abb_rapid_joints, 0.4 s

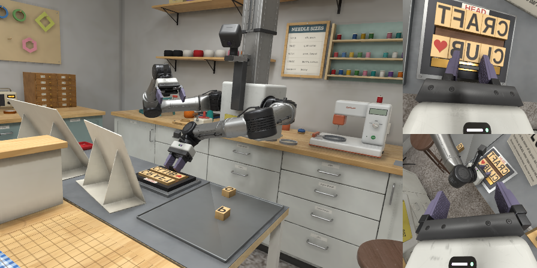R joints 77 32 -47 113 -83 76 2, 471 -36 307, 11 77 -63, 98 -20 -8, 94. L joints 90 29 -107 115 -141 88 110, 550 114 52, 68 20 -71, 28 -96 0, 40. Torso joints 273. Base. Camera 1122 1004 409, -61 -77 -20, -79 61 6
T_ROB_R: MoveAbsJ [77.1,32.3,-47.4,112.8,-83.0,76.1,2.4], vmax, fine, tool0;
T_ROB_R: g_MoveTo 94.0;
T_ROB_L: MoveAbsJ [90.3,29.0,-107.1,114.6,-140.7,87.8,110.2], vmax, fine, tool0;
T_ROB_L: g_MoveTo 39.5;
Set_torso [273.3];
Set_base [0.0,0.0,0.0];

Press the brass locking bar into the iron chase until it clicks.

T_ROB_R: MoveAbsJ [77.1,32.5,-47.3,113.1,-82.9,76.1,2.6], vmax, fine, tool0;
T_ROB_L: MoveAbsJ [89.1,28.6,-107.7,114.5,-141.9,87.9,110.9], vmax, fine, tool0;
T_ROB_L: g_MoveTo 21.7;
Set_base [0.0,0.1,0.0];
